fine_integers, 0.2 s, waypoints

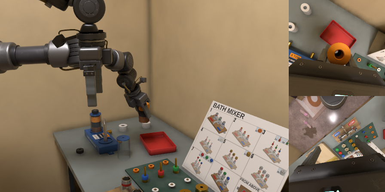R 525 -50 427, 0 0 -100, 0 100 0, 110. L 657 512 174, 34 29 -89, 64 -77 0, 44. Base. Camera 630 -770 623, 2 96 -27, 100 -3 -2
52459,-5018,42673,0,31410,7,11000,65741,51220,17390,-27371,-9885,-6479,4420,0,0,0

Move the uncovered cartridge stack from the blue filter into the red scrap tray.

52457,-4984,42668,2,31417,2,11000,69545,50731,13634,-27368,-9880,-6579,3824,2,0,-4
